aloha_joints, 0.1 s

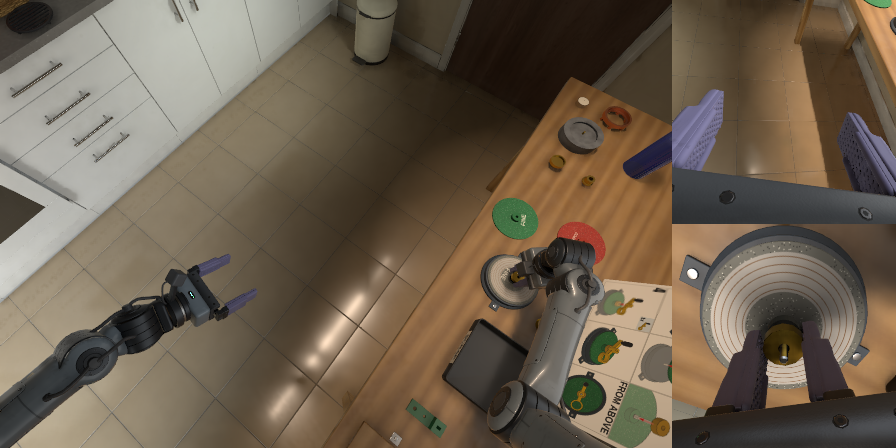R joints 2 5 45 80 -25 -84 -105, 342 -526 59, 0 0 -100, -100 10 0, 31. L joints -1 66 -43 113 -13 5 -138, 395 192 220, 47 -73 -50, -83 -56 4, 94. Torso joints 583. Camera 216 -7 930, 37 -5 -93, -12 -99 0
[-0.012, 1.146, -0.749, 1.970, -0.230, 0.089, -2.413, 1.00, 0.034, 0.094, 0.778, 1.392, -0.428, -1.474, -1.830, 0.33, 0.583]

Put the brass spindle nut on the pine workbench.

[-0.012, 1.146, -0.749, 1.970, -0.230, 0.089, -2.413, 1.00, 0.031, 0.134, 0.785, 1.365, -0.658, -1.457, -2.056, 0.00, 0.583]
